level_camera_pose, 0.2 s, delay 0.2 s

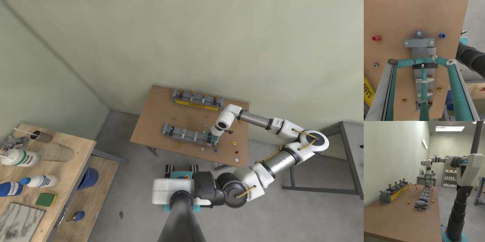R 207 937 290, -7 100 -3, -70 -7 -71, 13, tips 0 -8 197, 5 -1 197, -22 12 199. Base. Camera 1029, 0 91 41, 100 1 0
R552734322493600497430493429013t500500500i500500500m500500500 B500500500

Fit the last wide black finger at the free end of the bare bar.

R552741322493600498430493429000t500510496i483496493m522486492
